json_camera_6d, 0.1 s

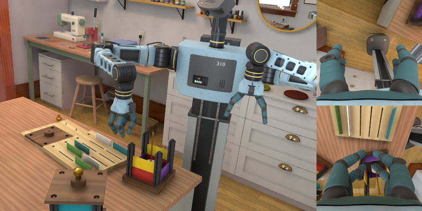R -133 93 1227, -7 93 36, 59 -25 77, 14, tips 19 -15 131, 19 15 131, -19 15 131, -19 -15 131. L 311 33 1183, -8 93 36, -96 -18 24, 112, tips 19 66 131, 19 -66 131, -19 -66 131, -19 66 131. Base. Camera 712, 8 -93 -36
{"right": {"position": [-0.133, 0.093, 1.227], "rotation": [-0.805, -0.272, 0.527, 0.588, -0.254, 0.768], "gripper": 0.014, "thumb": [0.019, -0.015, 0.131], "index": [0.019, 0.015, 0.131], "middle": [-0.019, 0.015, 0.131], "ring": [-0.019, -0.015, 0.131]}, "left": {"position": [0.311, 0.033, 1.183], "rotation": [-0.285, 0.329, -0.900, -0.955, -0.177, 0.238], "gripper": 0.112, "thumb": [0.019, 0.066, 0.131], "index": [0.019, -0.066, 0.131], "middle": [-0.019, -0.066, 0.131], "ring": [-0.019, 0.066, 0.131]}, "base": [0.000, 0.000, 0.000]}

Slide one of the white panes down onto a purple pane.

{"right": {"position": [-0.189, 0.123, 1.236], "rotation": [-0.778, -0.286, 0.559, 0.622, -0.235, 0.746], "gripper": 0.014, "thumb": [0.019, -0.015, 0.131], "index": [0.019, 0.014, 0.131], "middle": [-0.019, 0.015, 0.131], "ring": [-0.019, -0.015, 0.131]}, "left": {"position": [0.310, 0.033, 1.183], "rotation": [-0.285, 0.328, -0.901, -0.955, -0.176, 0.238], "gripper": 0.112, "thumb": [0.019, 0.066, 0.131], "index": [0.019, -0.066, 0.131], "middle": [-0.019, -0.066, 0.131], "ring": [-0.019, 0.066, 0.131]}, "base": [0.000, 0.000, 0.000]}
